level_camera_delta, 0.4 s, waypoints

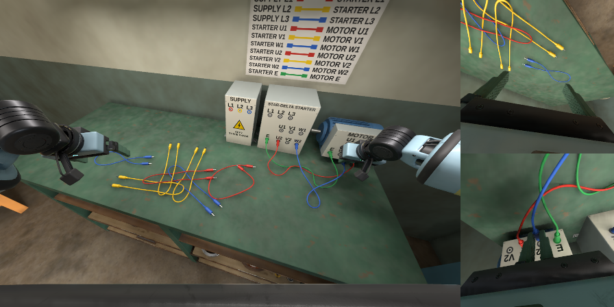R 447 451 398, 12 87 48, -96 -2 28, 10. L -380 340 319, -10 86 49, -98 0 -21, 110. Base. Head 0 46. Camera 1348, 0 72 70, 100 0 0

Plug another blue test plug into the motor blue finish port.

R502501514500500500490 L500500500 B500500500
